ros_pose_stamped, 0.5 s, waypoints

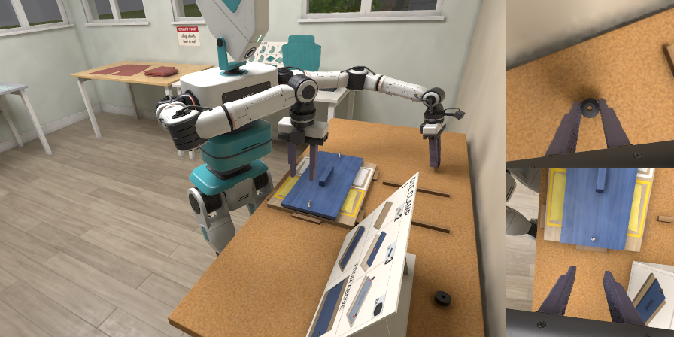R 449 -34 194, -2 5 -100, 92 40 0, 48. L 554 593 37, 22 5 -97, 22 -98 0, 32. Base. Camera 1007 -598 679, -71 49 -50, 60 80 -6
right_pose: {position: {x: 0.4489, y: -0.0342, z: 0.1941}, orientation: {x: -0.547, y: -0.837, z: -0.015, w: 0.022}}
right_gripper: {position: 0.0482}
left_pose: {position: {x: 0.5544, y: 0.5928, z: 0.0370}, orientation: {x: -0.987, y: -0.110, z: -0.114, w: 0.012}}
left_gripper: {position: 0.0318}
base: {forward: 0.0000, left: 0.0000, turn_left: 0.000}

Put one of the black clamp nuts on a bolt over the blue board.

right_pose: {position: {x: 0.4657, y: -0.0186, z: 0.1972}, orientation: {x: -0.571, y: -0.796, z: -0.132, w: 0.151}}
left_pose: {position: {x: 0.5493, y: 0.5251, z: 0.1181}, orientation: {x: -0.984, y: -0.113, z: -0.108, w: -0.089}}
left_gripper: {position: 0.0003}
